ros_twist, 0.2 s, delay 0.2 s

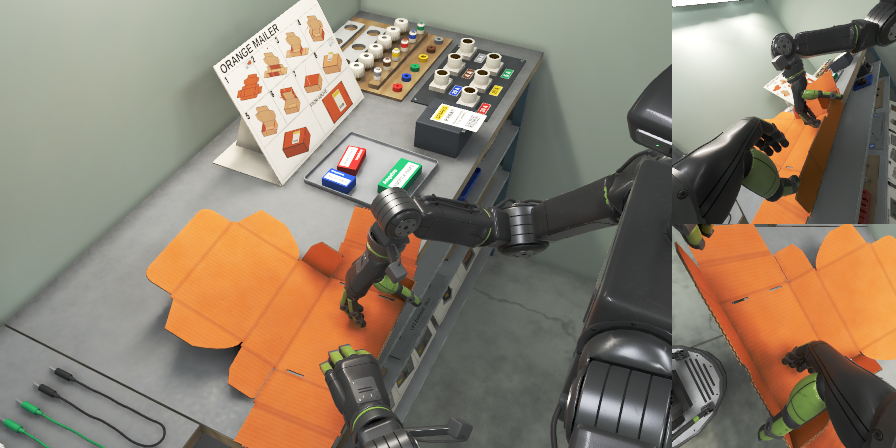R 415 -55 857, -38 -20 -90, 79 43 -43, 93, tips 16 -14 122, 20 93 127, 4 96 125, -12 94 122, -27 95 107. L 371 149 921, 37 -36 -86, -57 64 -51, 45, tips 15 -17 124, 21 -77 125, 4 -77 125, -12 -78 122, -28 -80 109. Base. Camera 119 696 1797, 34 -66 -67, -89 -46 0

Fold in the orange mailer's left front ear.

right_twist: {linear: {x: -0.001, y: -0.002, z: -0.003}, angular: {x: 0.00, y: 0.00, z: 0.00}}
right_gripper: {position: 0.095}
right_thumb: {thumb_x: 0.000, thumb_y: 0.000, thumb_z: 0.000}
right_index: {index_x: 0.000, index_y: 0.000, index_z: 0.000}
right_middle: {middle_x: 0.000, middle_y: 0.000, middle_z: 0.000}
right_ring: {ring_x: 0.000, ring_y: 0.000, ring_z: 0.000}
right_little: {little_x: 0.000, little_y: 0.000, little_z: 0.000}
left_twist: {linear: {x: 0.074, y: -0.025, z: -0.131}, angular: {x: -0.08, y: -0.03, z: 0.07}}
left_gripper: {position: 0.045}
left_thumb: {thumb_x: 0.000, thumb_y: 0.000, thumb_z: 0.000}
left_index: {index_x: 0.000, index_y: 0.000, index_z: 0.000}
left_middle: {middle_x: 0.000, middle_y: 0.000, middle_z: 0.000}
left_ring: {ring_x: 0.000, ring_y: 0.000, ring_z: 0.000}
left_little: {little_x: 0.000, little_y: 0.000, little_z: 0.000}
cmd_vel: {linear: {x: 0.000, y: 0.000}, angular: {z: 0.00}}
